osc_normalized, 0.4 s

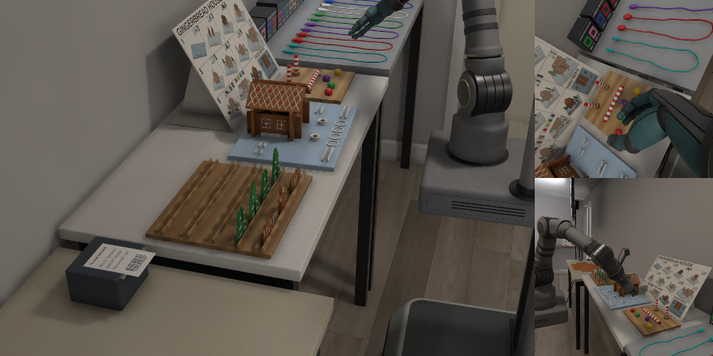R 416 -311 1021, 64 67 -39, 25 -65 -72, 25, tips 12 20 104, 18 58 105, 4 59 105. Base. Camera 104 1679 1734, 24 -83 -51, -96 -26 -2

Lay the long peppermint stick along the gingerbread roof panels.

[0.103, -0.008, -0.081, -0.293, -0.018, 0.339, 0.37, 0.000, 0.000, 0.000, 0.000, 0.000, 0.000, 0.000, 0.000, 0.000, 0.000, 0.000, 0.000]
